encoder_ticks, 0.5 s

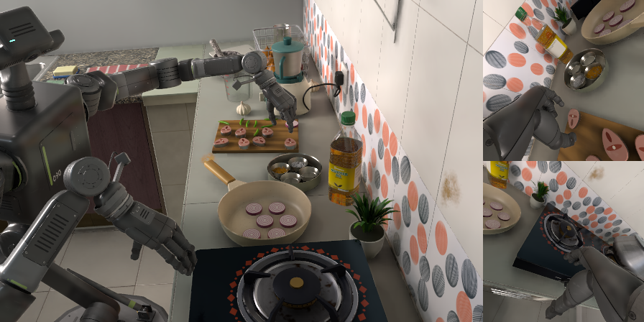R joints 69 59 -40 130 -118 101 -125, 434 -244 985, 0 0 -100, 100 0 0, 96, tips 15 -12 123, 21 106 124, 4 106 125, -13 107 122, -28 104 102. L joints 72 66 -55 72 94 -64 -40, 572 474 891, 8 11 -99, -80 60 0, 39, tips 15 -10 124, 15 -84 125, 6 -43 74, -10 -40 66, -22 -39 59. Torso joints 225. Base. Camera 763 -859 1631, -21 81 -54, 98 20 -7
2838,2715,1589,3531,710,3192,631,96,15,-12,123,21,106,124,4,106,125,-13,107,122,-28,104,102,2862,2800,1419,2864,3112,1320,1588,39,15,-10,124,15,-84,125,6,-43,74,-10,-40,66,-22,-39,59,225,0,0,2048

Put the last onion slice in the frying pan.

2838,2715,1589,3532,710,3192,631,96,15,-12,123,21,106,124,4,106,125,-13,107,122,-28,104,102,2898,2784,1384,2660,3041,1392,1623,39,15,-9,124,15,-83,125,6,-44,74,-10,-41,65,-21,-39,59,225,0,0,2048
